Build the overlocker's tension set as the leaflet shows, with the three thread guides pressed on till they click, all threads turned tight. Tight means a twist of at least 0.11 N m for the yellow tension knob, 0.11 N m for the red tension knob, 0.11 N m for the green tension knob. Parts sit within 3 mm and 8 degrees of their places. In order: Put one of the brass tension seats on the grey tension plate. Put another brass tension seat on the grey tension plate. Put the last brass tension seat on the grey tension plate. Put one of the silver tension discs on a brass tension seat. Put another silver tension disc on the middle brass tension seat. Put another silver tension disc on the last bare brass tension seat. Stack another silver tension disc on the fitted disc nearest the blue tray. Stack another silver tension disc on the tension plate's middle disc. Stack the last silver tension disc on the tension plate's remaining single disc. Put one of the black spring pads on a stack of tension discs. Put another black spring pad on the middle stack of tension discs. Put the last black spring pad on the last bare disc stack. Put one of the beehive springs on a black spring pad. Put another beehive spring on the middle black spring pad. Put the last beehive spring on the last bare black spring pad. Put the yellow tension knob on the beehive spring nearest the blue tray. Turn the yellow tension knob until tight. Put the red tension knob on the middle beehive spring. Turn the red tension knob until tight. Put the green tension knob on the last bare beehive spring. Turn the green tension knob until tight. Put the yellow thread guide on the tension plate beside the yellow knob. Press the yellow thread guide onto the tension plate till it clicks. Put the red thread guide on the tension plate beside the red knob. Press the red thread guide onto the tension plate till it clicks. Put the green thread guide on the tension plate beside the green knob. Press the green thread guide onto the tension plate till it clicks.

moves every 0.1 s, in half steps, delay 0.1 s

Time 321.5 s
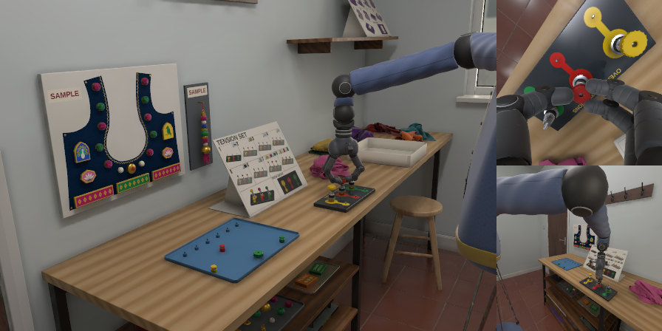C515 R586627653500600500400500505014t500481658i515517660m485517660e686509628

R502498494500596502500
R502498494500594502500
R502500496500566500500t500510495i500489494m500488494e498508502
R502500498500530500500
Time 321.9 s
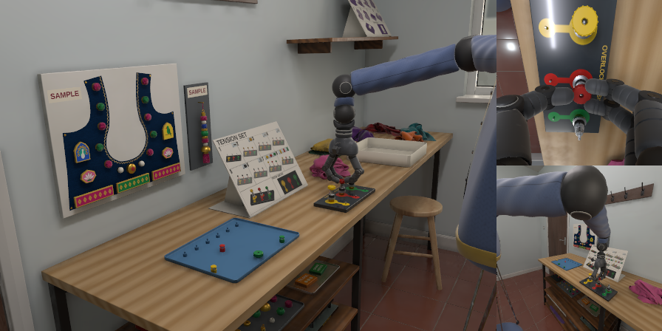C515 R586627652500600500426500567014t500481657i515517660m485519660e687511628

hold
hold
R504498498500518500500
R504498498500536500500
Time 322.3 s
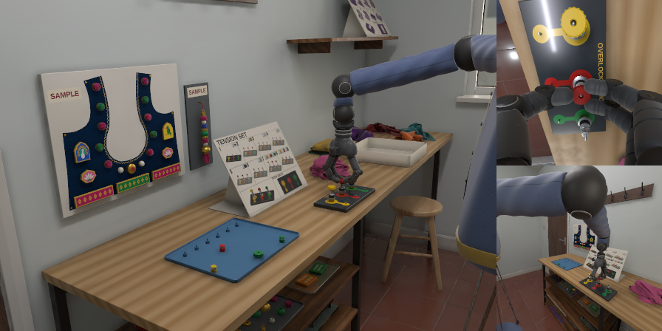C515 R586627652500600500432500573013t500481657i515516660m485519660e686511628

R504498498500528500500
Ri500492495
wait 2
Rt500505498i500496498m500493497
Rt500499500i500499500m500499500
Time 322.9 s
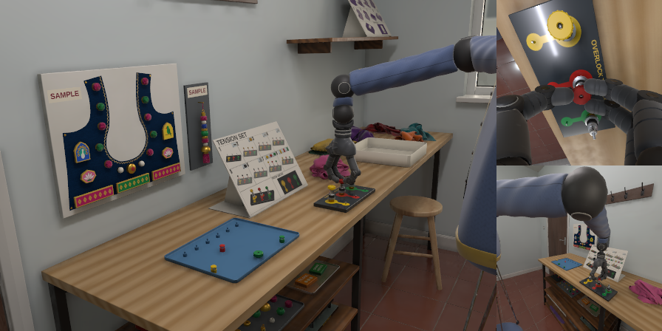C515 R586627652501600500443501582013t500481657i515515660m485519660e686511628

Rt500498500i500501500m500501500
Rt500497500i500503500m500502500
Rt500497500i500504500m500503500
Rt500495500i500507499m500504499
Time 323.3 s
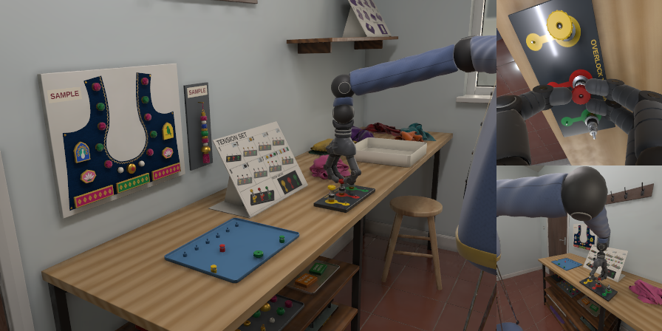C515 R586627652500600500444500583018t500479657i515517660m485521661e686511628

Rt500497501i500507500
R502498498i500506500
Ri500502500
hold
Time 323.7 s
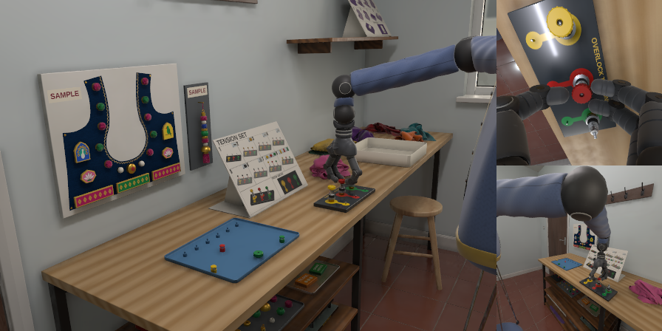C515 R586627652500600500444500583028t500475658i515525660m485524660e686512628

R500488496i500499500e498490502
R500474498m500499500e500472502
R497462494502498500500
R491458485500496500500e494460500
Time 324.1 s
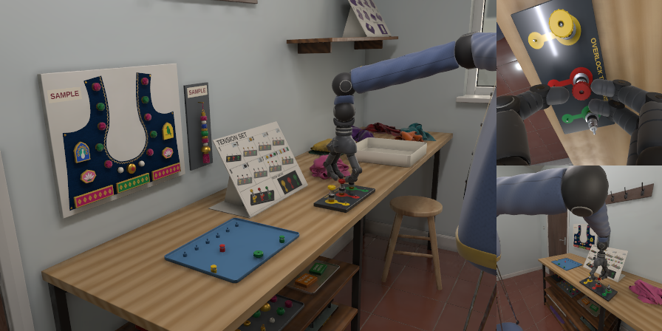C515 R586624652500600500444500583027t500475658i515525660m485524660e686508628

R482464470500492500500e486460501
R468468453500488500500e478474502
R455478434500482500500e464486503
R448490422500476498500e452482504
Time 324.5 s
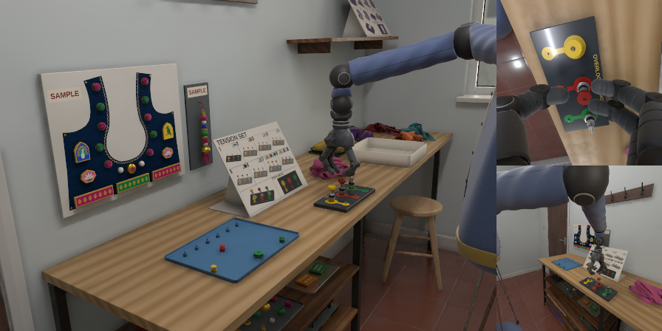C515 R581618645499600500438499578027t500475658i515525660m485524660e684501628

R441490415500470500500e440470503
R437492411498468500500e432474502
R439496409498464500500
R439496411500462500500
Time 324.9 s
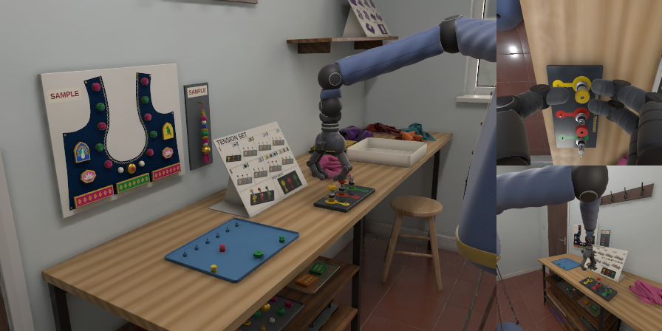C515 R568617626500600500422500562027t500475658i515525660m485524660e671495629

R439498411500460500500e426496498
R439498409498458500500e424494496
R437496409498458500500e424494494
R437496409500456500500e422496492
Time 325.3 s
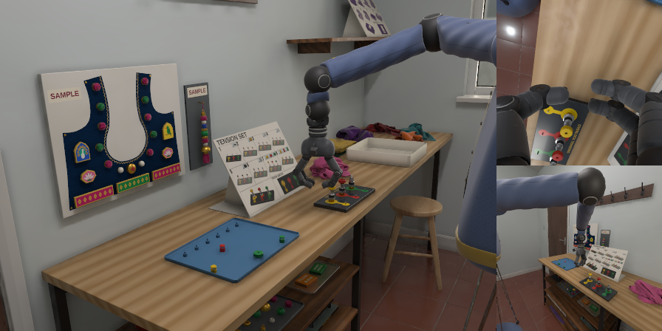C515 R554617607500600500406500535027t500475658i515525660m485524660e654494628

R437496411500456502500e421498487
R439498411498456500500e415496483
R439498409498456500500e411496479
R437496409500456500500e414496477
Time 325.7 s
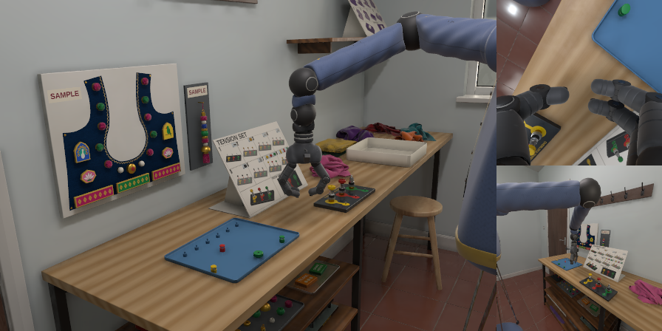C515 R540617587500600500400500501027t500475658i515525660m485524660e635492625

R439496411500456502500e416496473
R439496411500458502500e414498469
R439498411500460500500e411500465
R437502411498460500500e411502461
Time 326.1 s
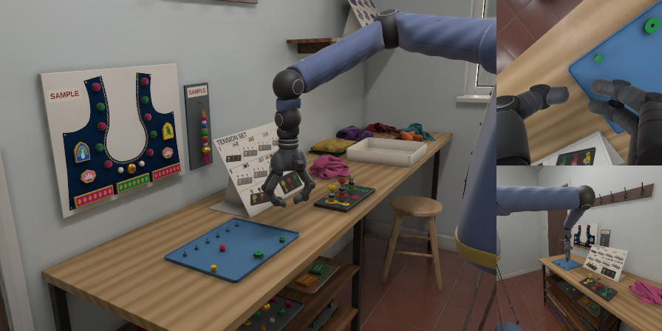C515 R526616568500600501405500469027t500475658i515525660m485524660e615490618

R437506411498462500500e415502459
R439510411500466502500
R443520413500470502500
R448530422500472500500
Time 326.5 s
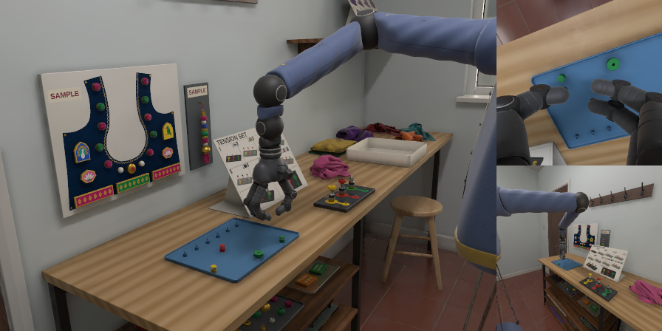C515 R512619549500600500417500444027t500475658i515525660m485524660e594490608

R459540438500478500500e435528459
R472546456500484502500e454532470
R484542475500488502500e473532484
R493532487500494502500e487524493
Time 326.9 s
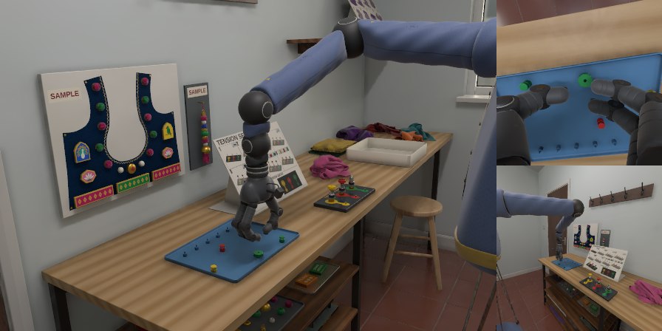C515 R505627537501600500426501432027t500475658i515525660m485524660e580496599

R498520494500498502500
R500508496
hold
hold
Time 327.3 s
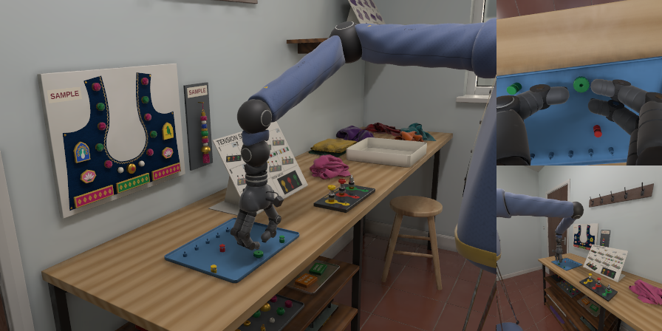C515 R503633536500600500429500430027t500475658i515525660m485524660e577499597

R500516498
R500536498500498500500
R500540498
R500530498
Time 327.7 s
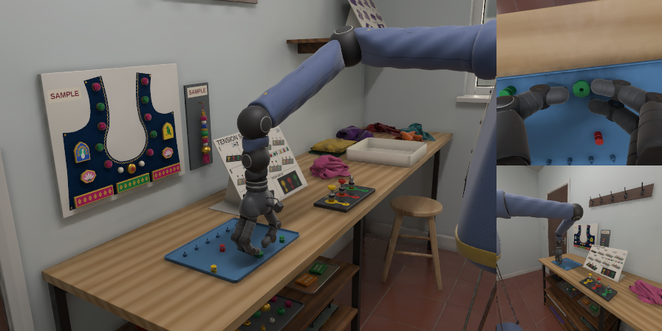C515 R503638536500600500429500429027t500475658i515525660m485524660e577502597

R500514496
hold
R500498498
hold
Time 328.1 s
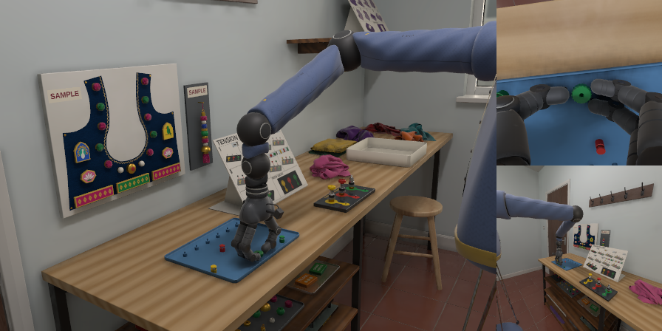C515 R503641536500600500429500429027t500475658i515525660m485524660e576505597

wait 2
Rt500505500i500495500m500496500
hold
Ri500495500m500496500
Rt500503500i500495500m500496500
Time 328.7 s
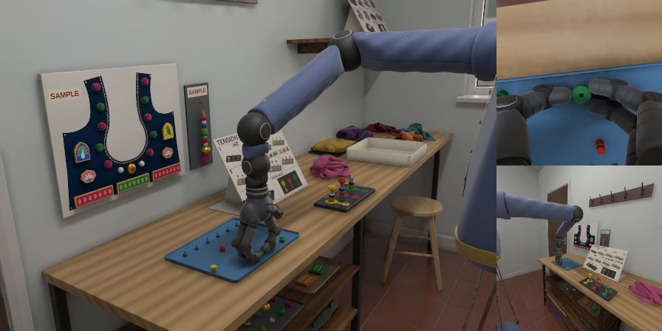C515 R503641536500600500429500429019t500479659i515521660m485521660e576505597

Rt500498500i500501500m500496500
Rt500499499i500500499m500501500
Rt500501498i500498499m500500499
Rt500503498i500497499m500499499
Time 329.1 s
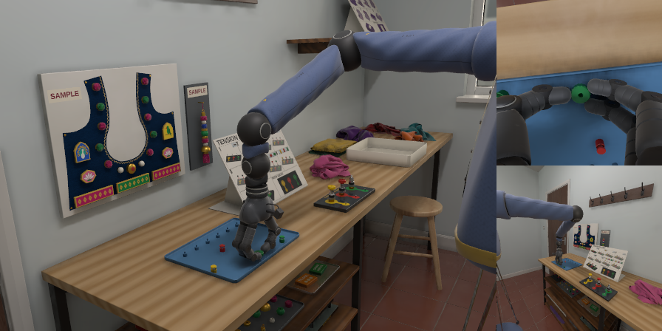C515 R503641536500600500429500429019t500478659i515520660m485519660e576505597

R500492496t500501500i500498500m500499500
R500480496t500501500
R500466498t500502500m500499500
R502456500500496500500i500498499e504470500
